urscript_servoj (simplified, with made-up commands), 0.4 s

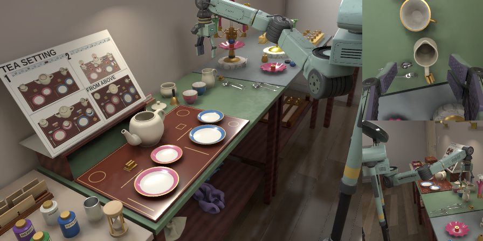R joints 50 106 -77 57 -82 110 -62, 810 -220 182, -1 1 -100, 95 -31 -1, 78. Torso joints 544. Base. Camera 120 1090 643, 49 -72 -49, -85 -51 -9
servoj([0.8796, 1.8522, -1.3468, 0.9890, -1.4351, 1.9116, -1.0857])
rq_move(89)
set_torso([0.544])
set_base([0.000, 0.000, 0.0000])

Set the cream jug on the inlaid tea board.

servoj([0.9236, 1.8157, -1.4246, 1.0668, -1.4190, 1.8170, -1.0671])
set_base([0.000, 0.000, -0.0001])
